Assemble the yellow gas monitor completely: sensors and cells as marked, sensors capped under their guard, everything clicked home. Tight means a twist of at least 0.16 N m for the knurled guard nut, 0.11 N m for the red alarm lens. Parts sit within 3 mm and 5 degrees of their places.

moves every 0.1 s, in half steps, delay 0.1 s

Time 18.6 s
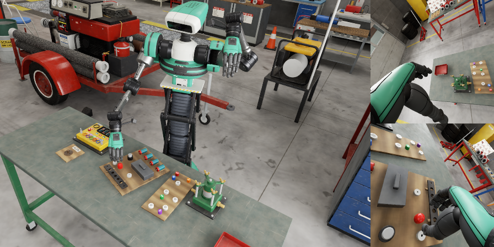C533 R427753544499600500521500402046t515516624i521577625m504578625r488577622l472579609e429701651 L553616542500600500508500600096t515512623i521394624m504394625r487393622l472396602e592629610

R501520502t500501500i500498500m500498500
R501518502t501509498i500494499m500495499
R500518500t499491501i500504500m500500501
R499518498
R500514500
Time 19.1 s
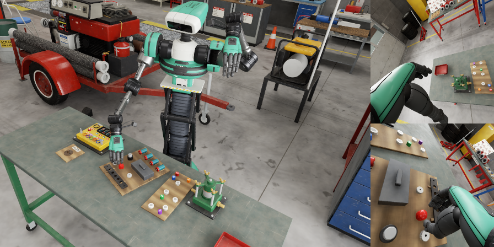C533 R427759544499600499521499402038t515521624i521574625m504575626r488576622l472578609e431701650 L553616542500600500508500600096t515512623i521394624m504394625r487393622l472396602e592629610

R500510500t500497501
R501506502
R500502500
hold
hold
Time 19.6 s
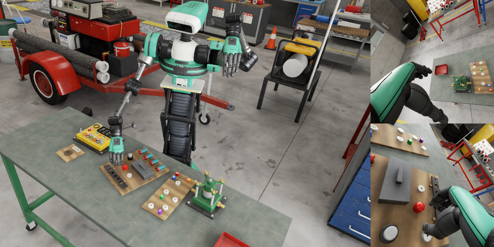C533 R427761544499600499521499402042t515518624i521575625m504575626r488576622l472578609e431701650 L553616542500600500508500600096t515512623i521394624m504394625r487393622l472396602e592629610

hold
R506494499
R512488498
R526490493
R535496490498498501500
R529504491
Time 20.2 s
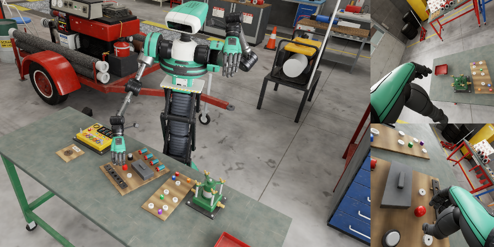C533 R432759543499600498521499402042t515518624i521575625m504575626r488576622l472578609e433701650 L553616543500600500508500600096t515512623i521394624m504394625r487393622l472396602e592629610

R516510496
R508508498 L500500500
hold
hold
hold
R497506499
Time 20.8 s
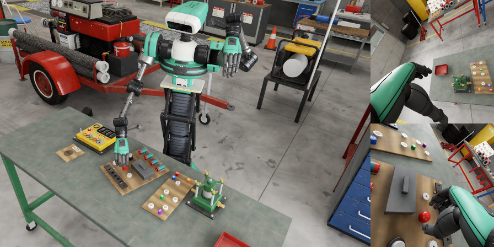C533 R434761542499600498521498402042t515518624i521575625m504575626r488576622l472578609e434701649 L553616542500600500508500600096t515512623i521394624m504394625r487393622l472396602e592630610

R496514497502502499500
R497520499
R500522500500500500500
R500522500
R500520500t500503500i500498501m500496500r500497500l500498500
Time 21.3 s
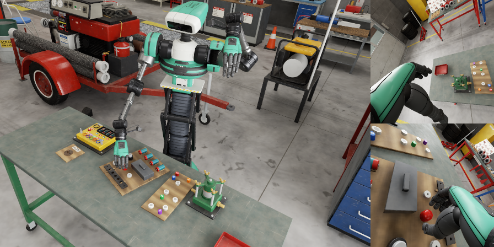C533 R434765542499600499521499402042t515518624i521575625m504575626r488576622l472578609e436700647 L553616542500600500508500600096t515512623i521394624m504394625r487393622l472396602e592630610

R501516502t500509500i500493501m500490500r500491500l500492500
R501512502t500512500i500489500m500487499r500488500l500488500
R500508500t500511500i500488500m500494500r500489500l500488500
Rt500504500i500493500m500494500r500494500l500495500
Rt500502499i500499499m500498499r500495500l500495500
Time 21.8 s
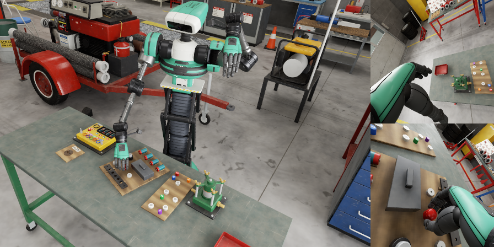C533 R434769542499600499521499402023t515528625i521565626m504566626r488563622l472565609e436699646 L553616542500600500508500600096t515512623i521394624m504394625r487393622l472396602e592630610

Rt501509497i500496498m500496498
Rt501515496i500495498m500496498
Rt501514496
R500496500i499494499m500495499r500499500l500499500
R500486500t501512497
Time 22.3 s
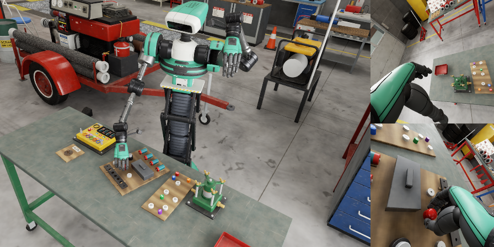C533 R434769542499600499521499402021t515529624i521565625m504565626r488560622l472562609e436699646 L553616542500600500508500600096t515512623i521394624m504394625r487393622l472396602e592630610

R497472504i499493498m501494498
R487458514500504500500
R475448529500510500500
R456446549500516500500i500493498
R441450564500518500500t501514496i500492498m500493498
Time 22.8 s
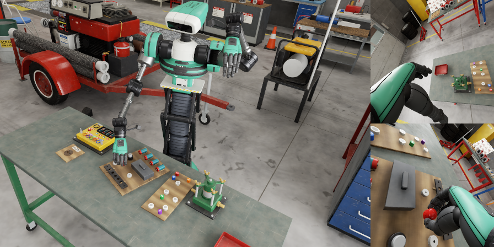C533 R431761545499600499518499402021t515529624i521565625m504565626r488559622l472561609e432703652 L553616542500600500508500600096t515512623i521394624m504394625r487393622l472396602e592630610

R433458570500520500500t501516495i500491497m500493497
R431466574501522497500t501517495
R430474576501524497500m500493497
R430478576502524499500
R428482577502524499500
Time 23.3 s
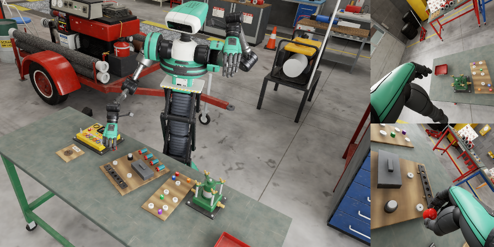C533 R413749565499600498496498400020t515530624i521564625m504565626r488559622l472561609e420711675 L553616542500600500508500600096t515512623i521394624m504394625r487393622l472396602e592630610

R426486578500524500500
R426490578500524500500
R428490577502524499500
R428494577502524499500
R428496577503524501500
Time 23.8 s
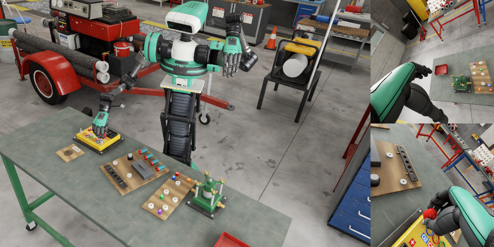C533 R395746583499600498477498403020t515530624i521564625m503565626r488559622l472561609e415711691 L553616542500600500508500600096t515512623i521394624m504394625r487393622l472396602e592630610

R428500577501524502500
R430504576500524500500
R430508576500524500500e507500551
R432514576502524499500
R440522566502520499500
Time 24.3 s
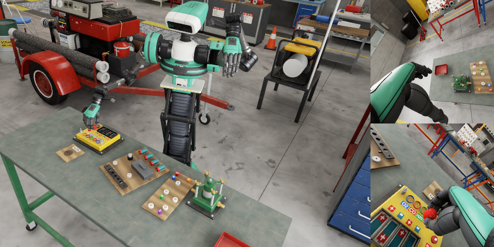C533 R376747604499600498456498410020t515530624i521564625m503565626r488559622l472561609e414710706 L553616542500600500508500600096t515512623i521394624m504394625r487393622l472396602e592630610

R452526553501516502500t500514496i499492498
R469528535501510502500t500511497i499494499m501494498
R485526519
R497516506500502500500
Ri500493498
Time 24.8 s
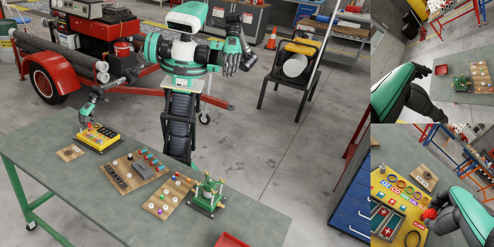C533 R365754616499600499445498417021t515529624i521565626m504565626r488559622l472561609e416711713 L553616542500600500508500600096t515512623i521394624m504394625r487393622l472396602e592630610

hold
hold
hold
R499504498
R500508496
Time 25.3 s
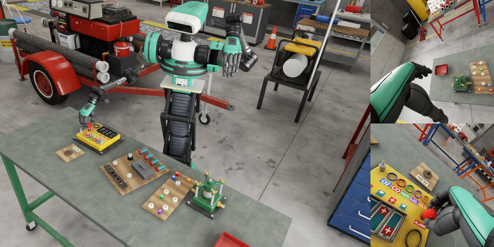C533 R365754616499600499444498417021t515529624i521564625m504565626r488559622l472561609e417711713 L553616542500600500508500600096t515512623i521394624m504394625r487393622l472396602e592630610

R501512497
R500512500
R500514500
R500512500
R500510500
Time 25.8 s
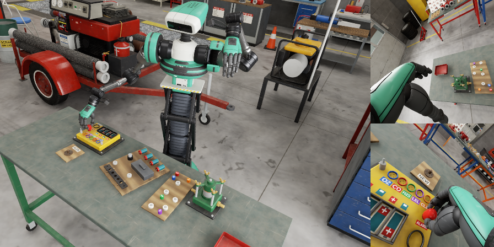C533 R365757615499600499445498417021t515529624i521564625m504565626r488559622l472561609e417711712 L553616542500600500508500600096t515512623i521394624m504394625r487393622l472396602e592630610

R501508502
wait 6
R501502502
Rt501513496i499493498m500493497
Rt502515496i499492498
Rt502517495i499491497m501492497
R501500502t501508498i500495499m501496499
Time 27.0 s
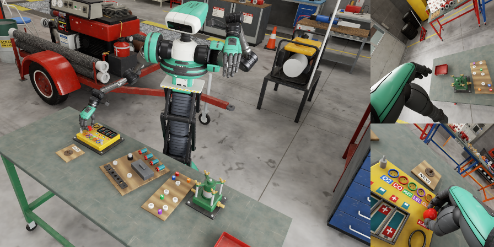C533 R365759616499600498445498417021t515530624i521565625m504565625r488559622l472561609e418711712 L553616542500600500508500600096t515512623i521394624m504394625r487393622l472396602e592630610

R501498502t500499500i501500500m500500501
R500496500i500501500m500501500r500501500l500501500
Rt500498500i500501500m500501500r500502500l500502500
Rt500498500i500502500m500502499r500503500l500503500
Rt500497500i500502500m500502500r500504500l500504500
R498496501t500496500i500504500m500504500r500504500l500504500
R498496501502498499500t500497500i500502500m500503500r500504500l500504500
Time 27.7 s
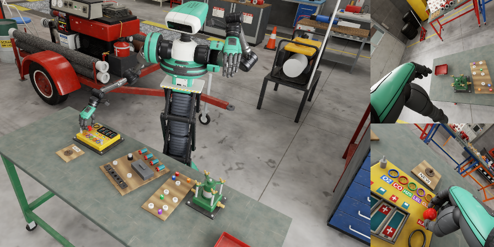C533 R365758616499600499444498417027t515526624i522568626m504568626r488562622l472565609e417711712 L553616542500600500508500600096t515512623i521394624m504394625r487393622l472396602e592630610

R493494504502496499500m500501500r500507500l500507500
R485494506500494500500
R479496507
R475498504500498500500
R493498492
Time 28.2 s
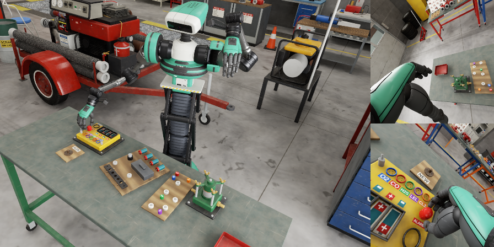C533 R362757617499600499447499415031t515524624i522570626m504570626r488570622l472572609e414709712 L553616542500600500508500600096t515512623i521394624m504394625r487393622l472396602e592630610

R526498477
R555500468i499500500
R570500465m501504500
R557500483
R532500508
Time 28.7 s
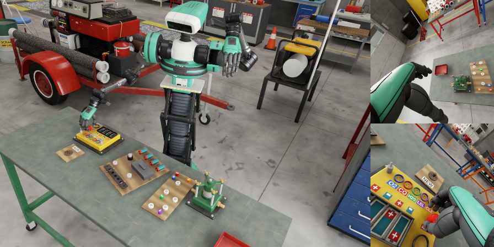C533 R370757612499600499447499415032t515523624i521570626m504569626r488570622l472572609e417712710 L553616543500600500508500600096t515512623i521394624m504394625r487393622l472396602e592630610

R499500528
R464500535
R442500540
R435502544r499496499
R446506527m499496500
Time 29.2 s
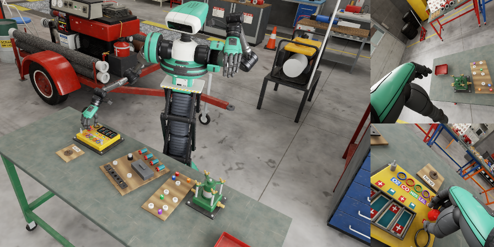C533 R366756617499600499448498415034t515523624i521571626m504572625r488571622l472572609e416710716 L553616542500600500508500600096t515512623i521394624m504394625r487393622l472396602e592630610

R463508495
R495502469i500496499
R531498461i500499499r500501500
R558498464
R574500465i500501500m501505501
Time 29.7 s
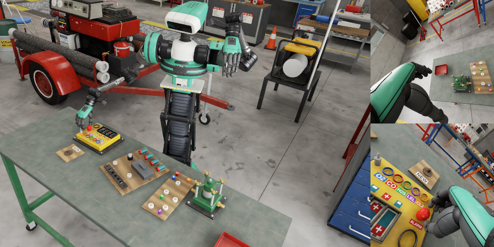C533 R364757615499600499447499415030t514523624i521569625m503567625r487570621l472572609e416711711 L552616543500600500508500600096t515512623i521394624m504394625r487393622l472396602e592630610

R557498483
R530500509m500501500
R496500527
R463500536
R442500540r500498500
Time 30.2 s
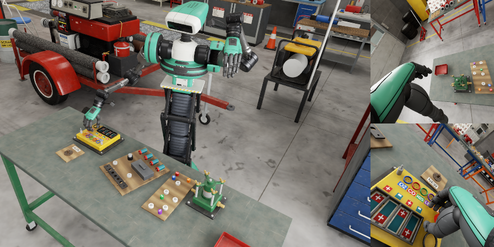C533 R372757614499600499448499415032t515523624i521570625m504570625r487573622l472572609e418711714 L553616542500600500508500600096t515512623i521394624m504394625r487393622l472396602e592630610

R439504542
R448506526m500495499
R464506497
R494502472i500496500m500499500
R530498459i500499500
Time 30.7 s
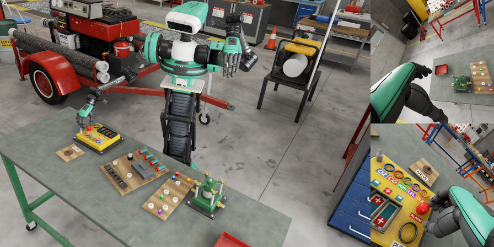C533 R360757618499600499448499415032t515523624i521570625m504569625r487570622l472572609e414709713 L553616543500600500508500600096t515512623i521394624m504394625r487393622l472396602e592630610

R555498463
R572500466m501505501
R555500484
R530500509
R496500527
